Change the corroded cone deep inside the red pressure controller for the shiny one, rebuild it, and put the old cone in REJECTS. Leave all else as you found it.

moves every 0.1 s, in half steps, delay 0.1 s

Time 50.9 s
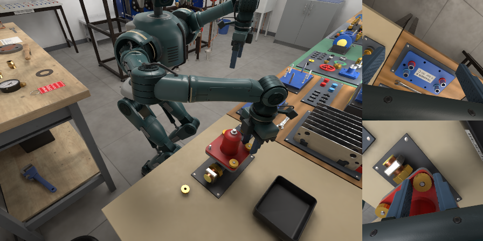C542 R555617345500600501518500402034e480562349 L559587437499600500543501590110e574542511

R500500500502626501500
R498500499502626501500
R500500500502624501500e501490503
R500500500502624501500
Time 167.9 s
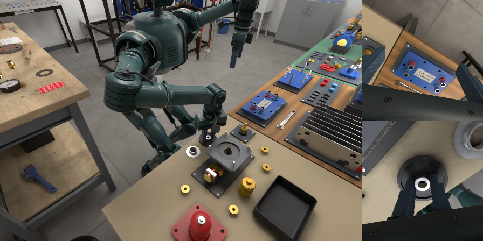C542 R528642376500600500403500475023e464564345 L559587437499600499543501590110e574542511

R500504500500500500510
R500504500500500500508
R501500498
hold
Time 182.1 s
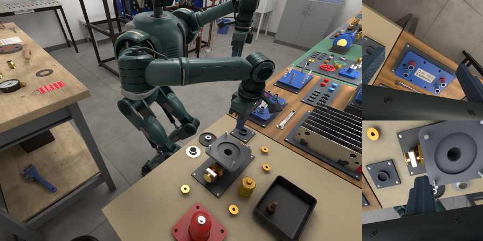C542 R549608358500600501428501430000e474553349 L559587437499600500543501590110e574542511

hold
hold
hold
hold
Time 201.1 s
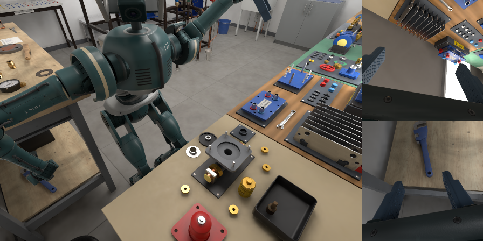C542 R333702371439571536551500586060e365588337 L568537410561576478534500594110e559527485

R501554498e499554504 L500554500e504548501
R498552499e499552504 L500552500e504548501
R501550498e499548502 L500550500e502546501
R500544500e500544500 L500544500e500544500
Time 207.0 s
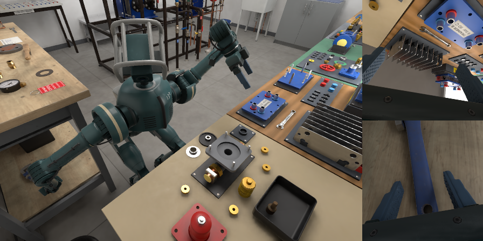C542 R297773394439571536551500586063e360667354 L568593410561576478534500594110e559585485

R492510503
R493510506500502500500
R493512506
R492512503
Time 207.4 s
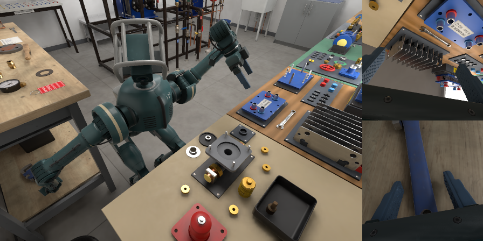C542 R295775395439570537552500585063e360670357 L568593410561576478534500594110e559585485

R494510504
hold
hold
R500500500
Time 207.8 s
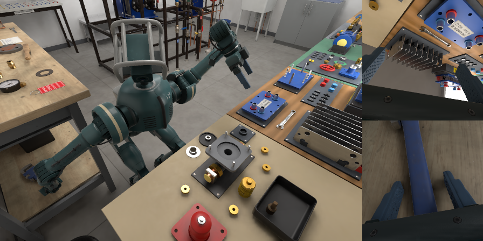C542 R294777395439571537552501585063e360672359 L568593410561576478534500594110e559585485

hold
R500500500500500500460
R500500500500500500460
R500500500500500500460
R500500500500500500460
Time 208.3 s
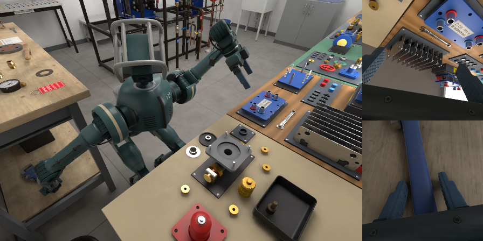C542 R294777395439571537552501585040e360672359 L568593410561576478534500594110e559585485

R500500500500500500460
hold
hold
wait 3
R501498503
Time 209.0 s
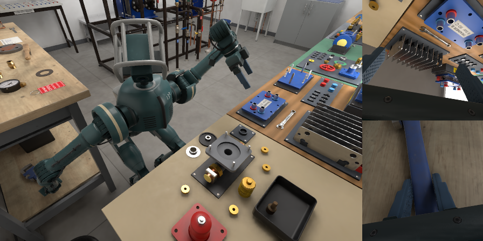C542 R294777395439571536552501586031e360672359 L568593410561576478534500594110e559585485

R501494503
R501492503
R501488503
R501486503
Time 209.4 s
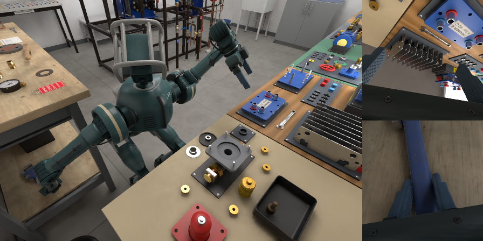C542 R294777395439571536552501585031e360672358 L568593410561576478534500594110e559585485

R501484503
hold
hold
R501482503
R501478503
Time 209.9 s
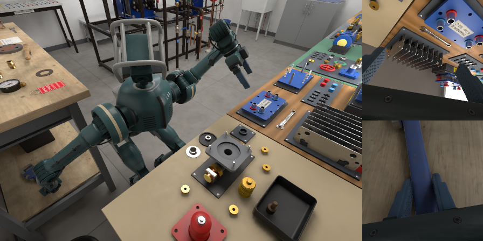C542 R294777395439571536552501585031e360672358 L568593410561576478534500594110e559585485

R501474503
R501472503
hold
R501470503
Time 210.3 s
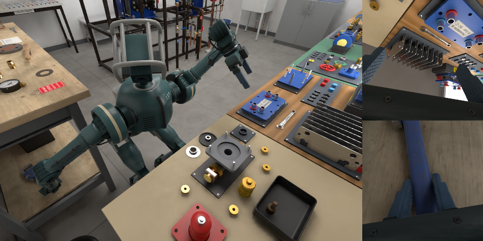C542 R294777395439571536552501586031e360671358 L567593410561576478534500594110e559585485

hold
hold
R501478503
R501486503
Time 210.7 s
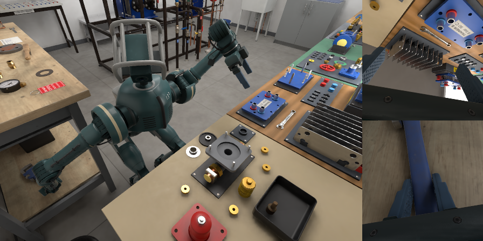C542 R294777395439571536552501586030e360671358 L567593410561576478534500594110e559585485

R501494503
R503500503502500501529
hold
hold
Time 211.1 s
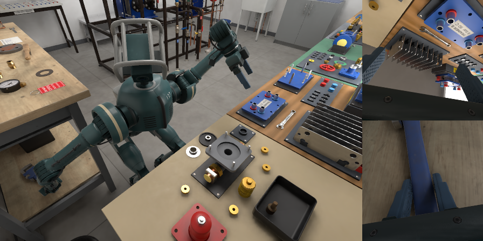C542 R294777395439571536552501586037e360672359 L568593410561576478534500594110e559584485

R499500497
hold
hold
R501496498
R512478492
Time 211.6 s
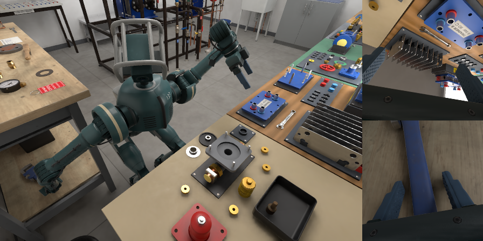C542 R294777395439571536552500586059e360672359 L568593410561576478534500594110e559585485

R524460482
R536448474
R548448472
R556452466
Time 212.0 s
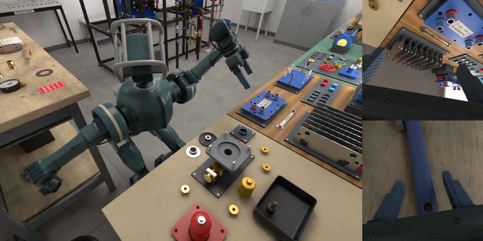C542 R299770392439571537552500586059e360664352 L568593410561576478534500594110e559585485

R560458463
R560466462
R562470464
R564476463
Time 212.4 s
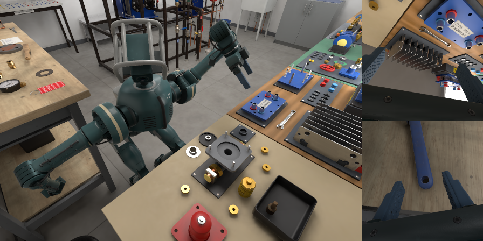C542 R311761385439571537552500586059e362652343 L568593410561576478534500594110e559585485

R566486459
R566498459
R567506462
R559506465
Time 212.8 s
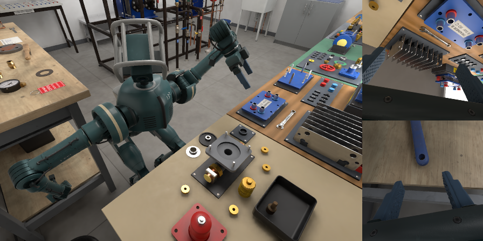C542 R325758377439571537552500585059e364646338 L568593410561576478534500594110e559585485

R549506470
R528504483
hold
hold
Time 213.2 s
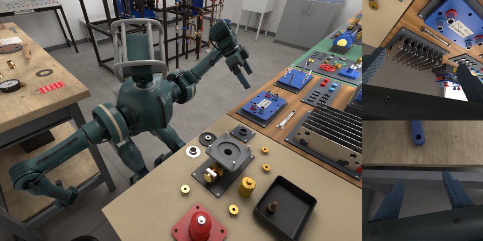C542 R335759371439570537552500585059e365646337 L568593410561576478534500594110e559585485

hold
R500498500 L500498500
R500492500e501490498 L500490500e500492500
R500480500e500480500 L500480500e500482500
R500470500e500470500 L500470500e500470500
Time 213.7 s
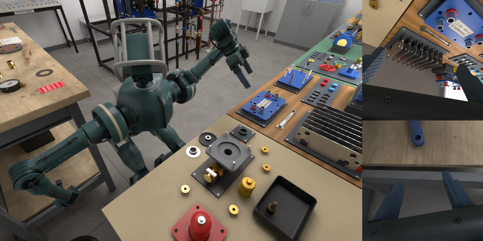C542 R335757371439570537552500585059e365645337 L568592410561576478534500594110e559584485

R497462501e500462500 L500464500e500462500
R501456498e501454498 L500456500e500456500
R500448500e501446498 L500446500e499452497
R500446500e501446498 L500444500e497452497
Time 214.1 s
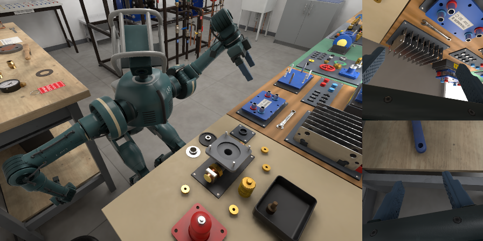C542 R335749371439571537552500585059e365637337 L568583410561576478534500594110e559577485

R498450499e501450498 L500452500e498454499
R500456500e501456498 L500458500e500456500
R503458499e500458500 L500458500e500456500
R500456500e500456500 L500456500e500456500
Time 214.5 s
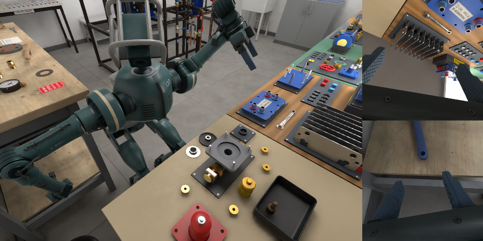C542 R335738371439571537552500585059e366627336 L568573410561576478534500594110e559567485

R499458502e500458500 L500458500e500458500
R500458500e500456500 L500456500e500458500
R500458500e500458500 L500458500e500458500
R498460499e500460500 L500460500e502460501
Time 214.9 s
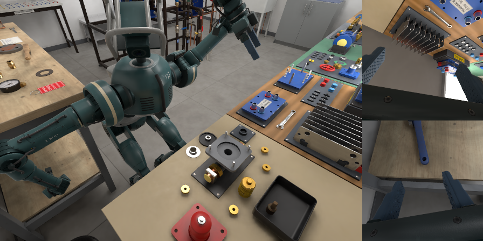C542 R335729371439571537552500585059e366618336 L568564410561576478534500594110e559558485

R500458500e500458500 L500460500e500458500
R500458500e499458502 L500458500e500458500
R500458500e500458500 L500458500e500458500
R500460500e500460500 L500460500e500458500
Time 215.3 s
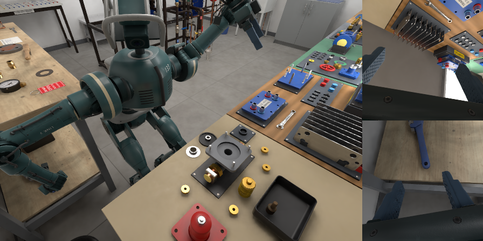C542 R335721371439571537552500585059e366609336 L568555410561576478534500594110e559549485

R501460498e500460500 L500460500e500458500
R499460502e500458500 L500460500e500458500
R500458500e500458500 L500456500e500458500
R500458500e500456500 L500456500e500458500
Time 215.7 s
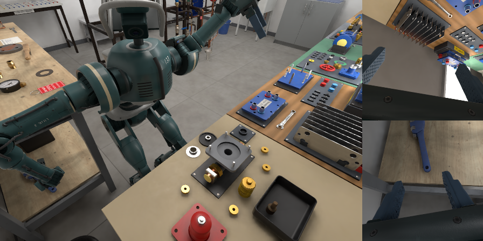C542 R335712371439571537552500585059e366600336 L568547410561576478534500594110e559540485

R500456500e500456500 L500458500e500458500
R500460500e500460500 L500462500e502458501
R500460500e499460502 L500460500e502458501
R500464500e499462502 L500462500e501458503
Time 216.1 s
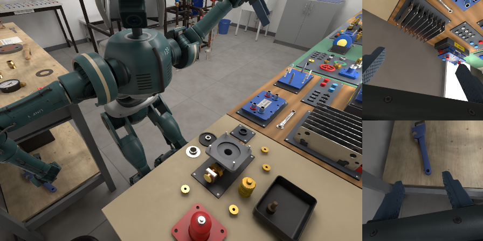C542 R335703371439571537552500585059e366592336 L568538410561576478534500594110e559531485

R497470501e499470504 L500470500e503464503
R501482498e499480502 L500480500e501476503
R502490501 Le500490500
hold
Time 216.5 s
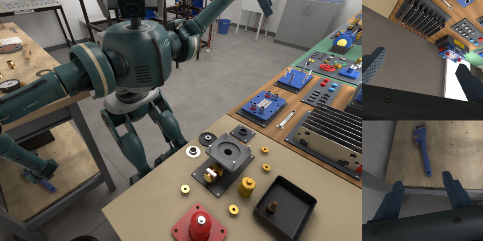C542 R335698371439571537552500585059e365585337 L568532410561576478534500594110e559524485

hold
hold
L509516495481482505492
L518536488461464510484
L525550486449452514500
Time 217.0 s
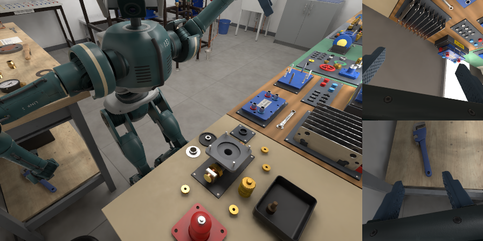C542 R335698371439571537552500585059e365585337 L568533410561576477530505595105e560525485

L525550486444450516489
L526552484443450518500
L526552484443450518491e516528519
L526552484444450521500
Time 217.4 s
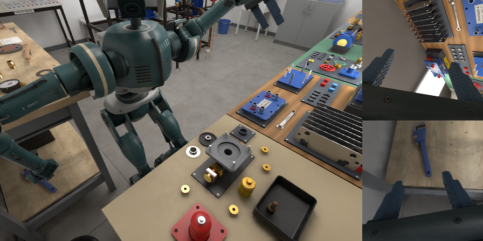C542 R335698371439571537552500585059e365585337 L574544407561573470493543590085e564531489

L523552485442450522491
L526552484441452524500
L526552484443452525491
L526552484442452527500
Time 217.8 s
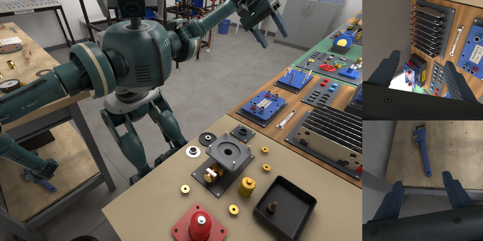C542 R335698371439570537552500585059e365585337 L579555403562569463457570558067e568538492

L524552484442454527491
L525550486442456527500e509534514
L525552486441456528491e507532514
L525550486443456531500
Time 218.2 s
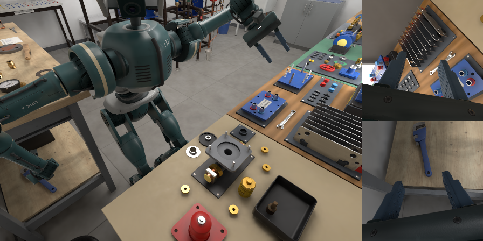C542 R335698371439571537552500585059e365585337 L584566400563564457432573508050e571546495

L524552484442458533491
L526552484442458533500
L526552484442460533491
L524550484441460535500
